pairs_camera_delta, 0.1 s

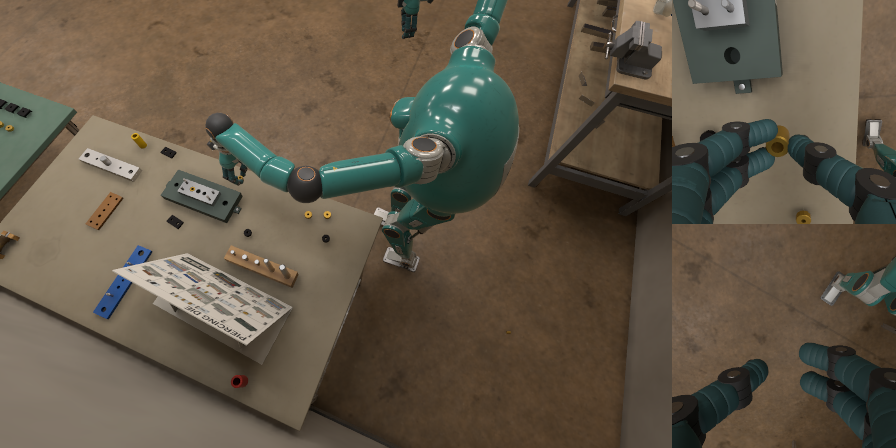R 264 -730 1309, 2 40 92, 18 90 -40, 22, tips 0 -20 146, 12 19 146, -12 19 147. L -316 -160 1147, -1 44 90, 50 -77 39, 7, tips 0 11 146, 12 -13 146, -12 -14 147. Base. Camera 1983, -2 -40 -92

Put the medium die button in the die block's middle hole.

R: position x=-2 y=+0 z=+1 rotation rx=-0.1 ry=+0.1 rz=+0.0 grip=-1 thumb thumb_x=+0 thumb_y=+0 thumb_z=+0 index index_x=+0 index_y=+0 index_z=+0 middle middle_x=+0 middle_y=+1 middle_z=+1 | L: position x=-2 y=+0 z=+1 rotation rx=-0.1 ry=+0.1 rz=-0.1 grip=-7 thumb thumb_x=+0 thumb_y=-4 thumb_z=-1 index index_x=+0 index_y=+4 index_z=-1 middle middle_x=+0 middle_y=+5 middle_z=-1 | base forward=+59 left=-3 turn_left=+2.1
